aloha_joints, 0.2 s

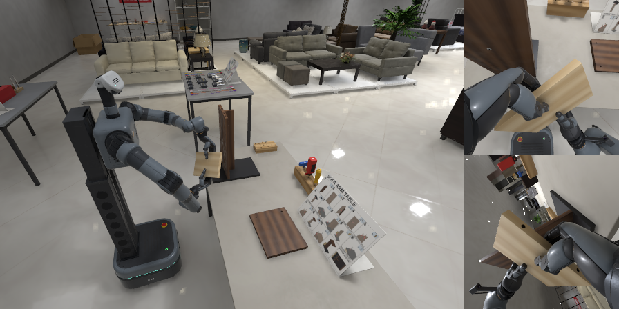R joints 52 52 -115 81 -93 -82 -33, 492 -125 903, 31 55 78, 83 25 -50, 11, tips 18 36 122, 25 64 124, 6 63 124, -14 62 120. L joints 55 34 -56 110 57 -83 111, 522 -77 966, -31 -58 -76, -80 -27 53, 11, tips 17 -33 123, 25 -61 125, 6 -61 124, -14 -60 121. Torso joints 661. Base. Camera 308 -1284 1799, 24 80 -56, 95 -30 -1
[0.961, 0.597, -0.970, 1.923, 1.002, -1.445, 1.930, 0.12, 0.017, -0.033, 0.123, 0.025, -0.061, 0.125, 0.006, -0.061, 0.124, -0.014, -0.060, 0.121, 0.911, 0.903, -2.013, 1.417, -1.621, -1.432, -0.579, 0.12, 0.018, 0.036, 0.122, 0.025, 0.064, 0.124, 0.006, 0.063, 0.124, -0.014, 0.062, 0.120, 0.661, 0.000, 0.000, 0.000]

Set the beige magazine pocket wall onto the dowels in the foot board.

[0.958, 0.602, -0.968, 1.932, 1.004, -1.449, 1.932, 0.01, 0.024, -0.077, 0.097, 0.023, -0.033, 0.111, 0.006, -0.046, 0.117, -0.013, -0.052, 0.118, 0.911, 0.903, -2.012, 1.419, -1.621, -1.435, -0.581, 0.00, 0.024, 0.077, 0.098, 0.023, 0.039, 0.113, 0.006, 0.051, 0.118, -0.013, 0.057, 0.118, 0.662, 0.000, 0.000, 0.000]
